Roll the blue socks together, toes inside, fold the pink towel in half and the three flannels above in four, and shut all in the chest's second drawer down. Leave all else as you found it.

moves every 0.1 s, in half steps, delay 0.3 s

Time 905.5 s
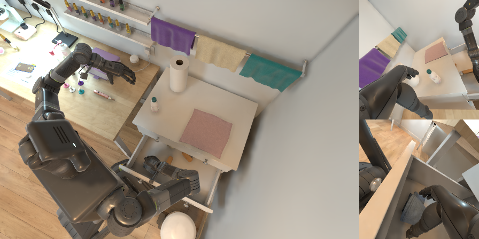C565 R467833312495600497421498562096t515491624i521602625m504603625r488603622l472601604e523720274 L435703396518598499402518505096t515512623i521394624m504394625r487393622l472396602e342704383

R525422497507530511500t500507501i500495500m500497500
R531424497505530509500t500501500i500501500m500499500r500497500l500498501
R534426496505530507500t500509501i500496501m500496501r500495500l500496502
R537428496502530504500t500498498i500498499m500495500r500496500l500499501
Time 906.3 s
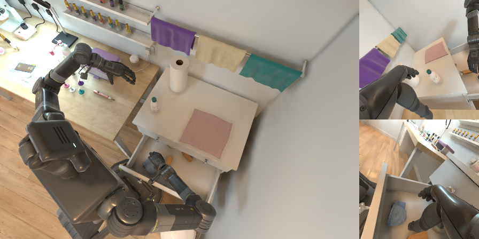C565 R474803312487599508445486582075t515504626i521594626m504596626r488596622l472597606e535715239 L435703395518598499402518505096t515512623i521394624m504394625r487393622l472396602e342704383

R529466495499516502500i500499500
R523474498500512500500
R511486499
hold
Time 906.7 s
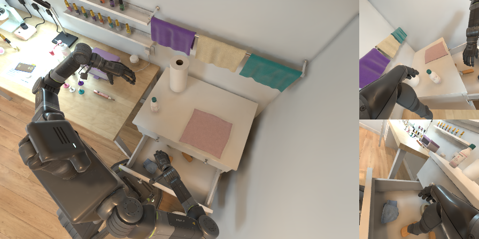C565 R483792311487599510461486591080t515499624i521594625m504595625r488595622l472596607e535711226 L435703395518598499402518505096t515512623i521394624m504394625r487393622l472396602e342704383

R501500498
hold
hold
hold
hold
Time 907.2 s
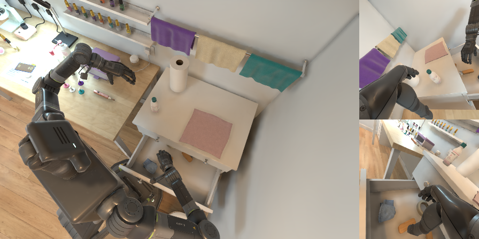C565 R486788311487599510466486593080t515499624i521594625m504594625r488595622l472596607e535710223 L435703395518598499402518505096t515512623i521394624m504394625r487393622l472396602e342704383

R499500502
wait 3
R511492496500504500500t500504500i500498500m500497500r500498500l500498501 L513498493500496500500t500498501i500502501m500503500r500503500l500502501
R523482493500508500500t500505500i500495500m500495500r500496500l500496502 L526500487500492500500t500496501i500505501m500505500r500505500l500503502
R540472489499514502500t500502500i500499500m500499500r500495500 L545502480501488498500m500505500r500505500
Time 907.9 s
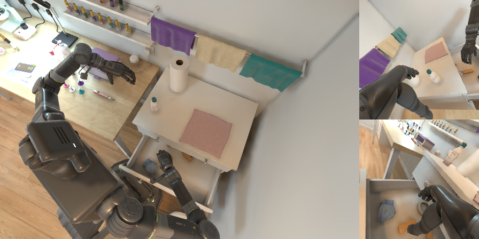C565 R485789311487599510466486593080t515499624i521594625m504594625r488595622l472596607e535710223 L435703395518598499402518505096t515512623i521394624m504394625r487393622l472396602e342704383

R550464489500516503500t500508501i500497500m500498500 L557504474501484498500t500496501m500501500r500504500l500503501
R565454486500522503500t500501500r500499500 L573506467501478498500t500492502i500503501m500501500l500502501
R577444485500524500500t500504500 L585510461500472497500t500498500i500501500m500502500l500499500
R583440487499528502500t500498500m500499500 L592514459500472497500t500497500i500502500m500502500l500500501
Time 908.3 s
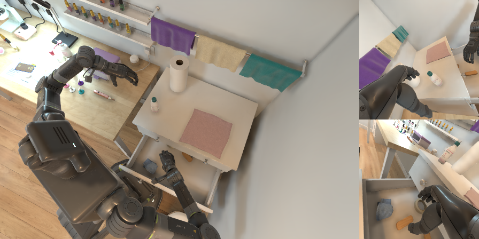C565 R490785310488599511472486595073t515503624i521591626m504591625r488591622l472592608e535707220 L441704393518598500402518499094t515508624i521399625m504399625r488399622l472399604e345704384

R581442489499526502500t500502500i500498500m500497500r500498500l500496501 L591518461500472497500t500494501i500504501m500502501e605536513
R583442493500526503500t500502500i500499500m500499500r500496500 L590518462503472497500t500502500i500499500m500501500e611536505
R583440493499524502500t500510500i500496500m500498500r500496500 L587520462501470496500t500501499i500501499m500503499r500503500l500499500
R585434494497524503500t500501500i500499500m500499500 L587522462498472499500t500496499i500506499m500508500r500505500l500503502
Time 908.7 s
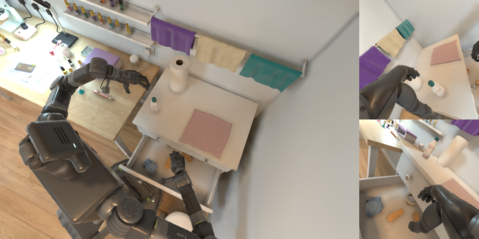C565 R505774307489599513488486598068t515506625i521589625m504590625r488590622l472591608e536698211 L457706386519598503404519482087t515503625i521402626m504400625r488400622l472400605e360708389

R583430495497520503500t500507500i500495500m500496500 L585526466494472501500t500499500i500499500m500501500r500506500l501505503
R585428500497520503500t500497500i500499500m500498500 L588532468493472502500t500488501i500505501m500504500r500507500l501508503
R586432502497518503500t500497500 L586536470493474502500t500498500i500504500m500504500r500504500l500502501
R585440510497518503500 L586542470493474502500t500500499i500502499m500505500r500503500l500501501
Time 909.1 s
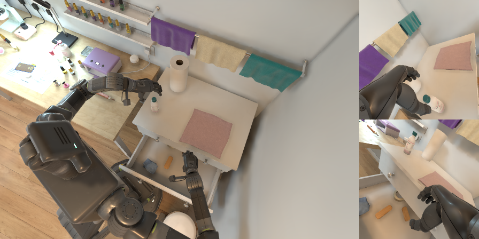C565 R522762306489598513505487599061t515511625i521586625m504587625r488586622l472588609e536688205 L475711379519598506409520463079t515500625i521406625m504406625r488404622l472402606e381715389

R580454516497518503500t500501500i500498500m500497500r500497500l500498500 L584544470493474502500t500502499i500501499
R577472529496516502500t500504500m500499500l500497500 L582548471493472502500t500497500i500502500m500502500
R575486540494512501500t500501500m500498500r500498500l500499500 L581550473493472502500t500486500i500508501m500505500r500505500l500505501
R577494557494508501500t500504500i500497500m500498500r500499500l500499500 L577552475492474501500t500497500i500505500l500507501e565494470
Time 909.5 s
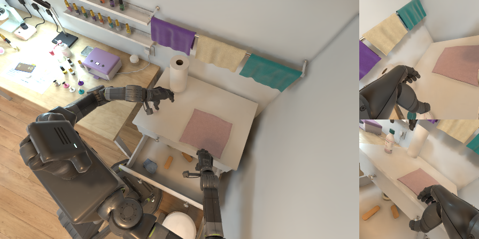C565 R539750307488598513517489598061t515509625i521585625m504585625r488586622l472587609e535682202 L492718372516599504417516446073t515497625i521408625m504410625r488410622l473408608e402719384

R577496567493508502500t500499500i500499500m500499500 L574554478492474501500t500498500i500504500m500505500r500505500e561488472
R575496576492508501500t500499500 L571554483492474501500t500500499i500503500m500504500r500503500e557494464
R568496581493508499500i500501500 L572560481489474501500t500492499m500502500e560506448
R558502581496506499500 L569564484490474500500t499500500i500501500m500501500r500501500e557506446
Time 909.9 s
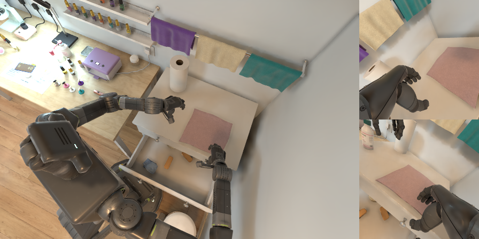C565 R554748315487599511525493597054t515513625i521581625m504583626r488583622l472585609e539684210 L508728367513599502428511431060t515490625i521415626m504415625r488414622l473414609e417721375

R550510581496504499500 L565566486490474500500t500501500i500501500e553502448
R542514575496502499500 L556560488492478501500t500503500e546488462
R531518564496502499500 L546552491493482499500e539474480
R523516547 L532540495496486499500e532470492
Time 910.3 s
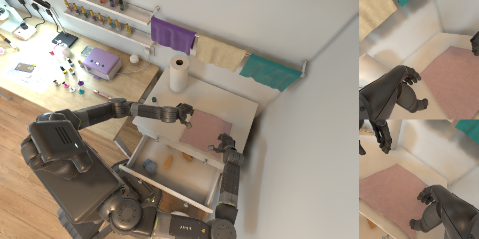C565 R568748331486599507529497596056t515511625i521582625m504583626r488583622l472584609e544687229 L523741363512599497442505419055t515487624i521417626m504417625r488417622l473415609e428720367

R515512535498502499500 L523528498496488499500e524474496
R506504518 L510514498e515484497
R499500507
hold
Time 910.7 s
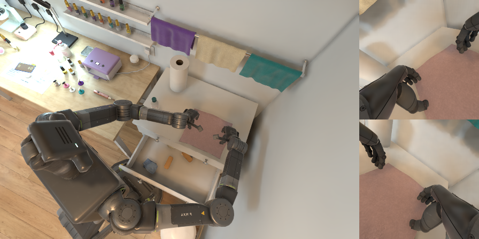C565 R574752343486599504530500595056t515511625i521582625m504583626r488583622l472584609e544690246 L532751362512599494452501412056t515489624i521418626m504418625r488417622l473415609e436716362

hold
hold
hold
hold
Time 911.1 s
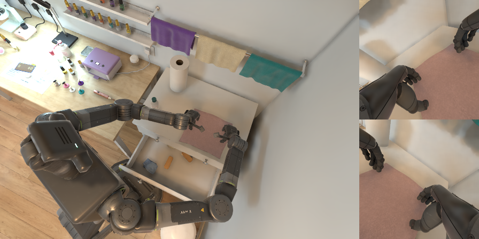C565 R575753344486599504531500595056t515511625i521582625m504583626r488583622l472584609e544691249 L533752361512599493453500412056t515489624i521418626m504418625r488417622l473415609e438714362

R496496499 L496496502
R496494499 L495496503
hold
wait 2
R497502500 L498502499
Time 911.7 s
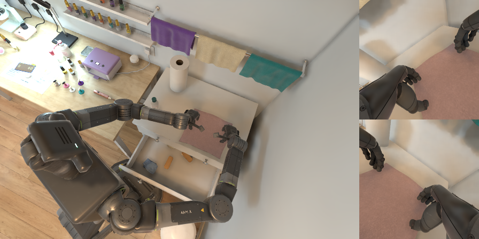C565 R575753344486599504531500595056t515511625i521582625m504583626r488583622l472584609e544691249 L533752362512599493453500412056t515489624i521418626m504418625r488417622l473415609e438715362

R497508500 L498508499e505494504
R498514499 L500516497e503492505
R498518499 L500518500e503490505
R498520499501498498500 L501520498e504494501
R498520499 L500520500e504494501
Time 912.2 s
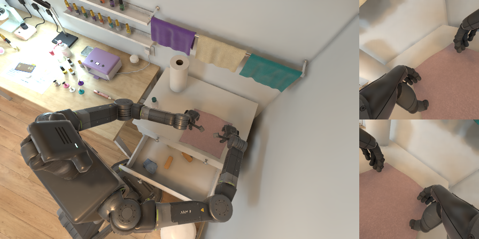C565 R575754344486599504531500595056t515511625i521582625m504583626r488583622l472584609e544691249 L533754362512599493453500412056t515489624i521418626m504418625r488417622l473415609e438714362

R498516499 L500518500e504494501
R498510499 L500512500e504492501
hold
R497500500
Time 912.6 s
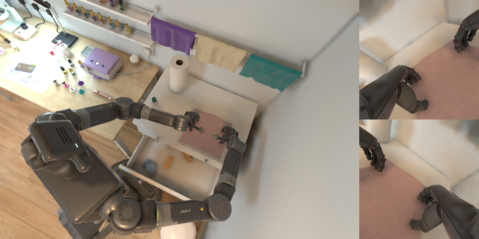C565 R575758344487599505530500595056t515511625i521582625m504583626r488583622l472584609e543694249 L533758362512599493453500412056t515489624i521418626m504418625r488417622l473415609e438713363

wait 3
R497498500 L497500500
R496500499 L497502500
R496502499 L498504499
R496504499 L498504499
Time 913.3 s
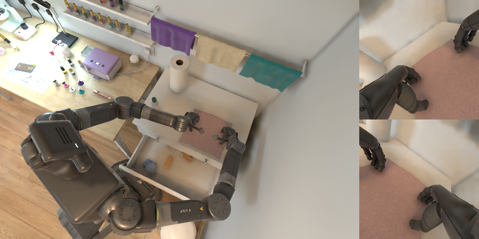C565 R575760344487599505530500595056t515511625i521582625m504583626r488583622l472584609e543694250 L534759362512599493453500412056t515489624i521418626m504418625r488417622l473415609e438712364

R497504500 L498504499
R497504500 L497504500
R497504500 L498504499
L498506499
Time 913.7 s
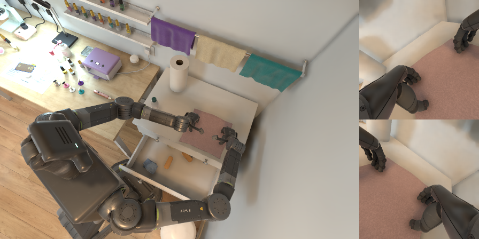C565 R575760344487599505530500595056t515511625i521582625m504583626r488583622l472584609e543695250 L534760362512599493453500412056t515489624i521418626m504418625r488417622l473415609e438713363

hold
R496504499
Rt500501500
hold
